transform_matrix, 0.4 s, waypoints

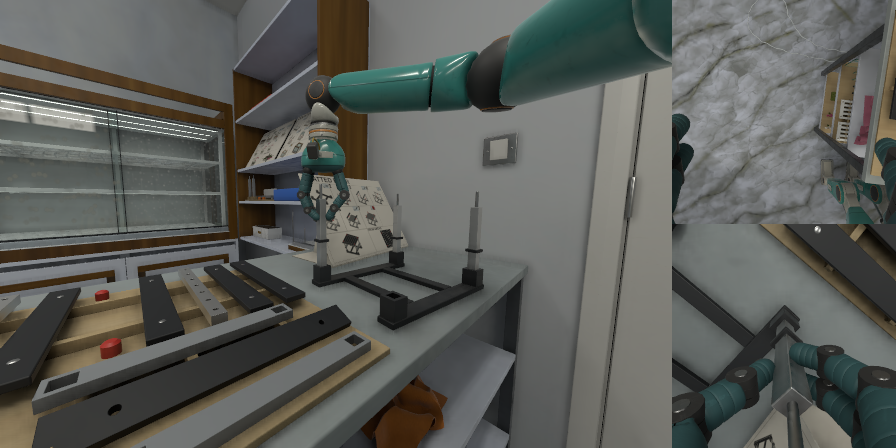R 535 -404 156, 2 0 -100, 82 58 1, 9, tips 0 -14 145, 12 12 146, -12 11 146. L 510 464 355, 26 0 -97, -1 -100 0, 126, tips 0 75 145, 12 -74 147, -12 -74 147. Base. Head -46 6. Camera 168 -66 183, 69 -71 -10, -72 -70 0
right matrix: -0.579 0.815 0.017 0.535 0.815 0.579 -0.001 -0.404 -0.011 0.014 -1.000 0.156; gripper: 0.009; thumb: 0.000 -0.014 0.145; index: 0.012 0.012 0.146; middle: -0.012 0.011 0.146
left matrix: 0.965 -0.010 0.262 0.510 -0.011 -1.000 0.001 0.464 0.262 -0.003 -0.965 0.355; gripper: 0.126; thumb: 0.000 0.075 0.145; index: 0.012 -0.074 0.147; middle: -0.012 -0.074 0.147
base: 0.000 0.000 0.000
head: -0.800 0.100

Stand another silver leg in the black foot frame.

right matrix: -0.579 0.815 0.017 0.535 0.816 0.579 -0.001 -0.404 -0.011 0.014 -1.000 0.145; gripper: 0.000; thumb: 0.000 -0.005 0.141; index: 0.012 0.004 0.143; middle: -0.012 0.004 0.143
head: -0.800 0.102
